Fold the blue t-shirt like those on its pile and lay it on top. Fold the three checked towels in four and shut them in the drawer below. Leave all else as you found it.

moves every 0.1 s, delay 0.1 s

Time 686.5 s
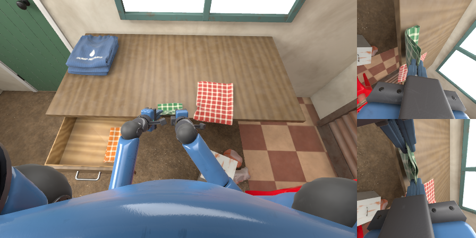C562 R501666350487567573502427568005e553653247 L479667351536564567502427568006e446652237

R501477498489500500500 L501477498489501500500
R501478498489500500500 L501478498490500501500
R501478498490500500500 L500478498490500501500
R501479499491501500500 L500480498490500500500
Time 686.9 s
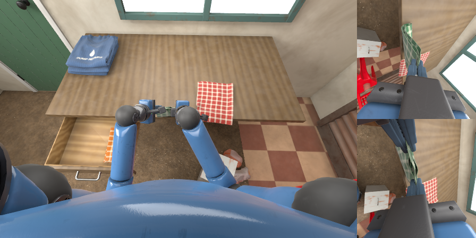C562 R502656349486578560502439579005e547651258 L480656350536574556503439579006e448653250

R500482499491500500500 L501482499491500500500
R500484499492500500500 L501483499492500500500
R501486500493500500500 L501485499493500500500
R500488499494500500500 L500488499495500500500
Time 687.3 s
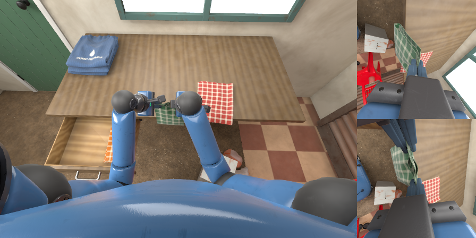C562 R502648348486585551503449586005e542649267 L480649349536581546503450586006e450652262

R500492499 L500493499497500500500
hold
hold
hold
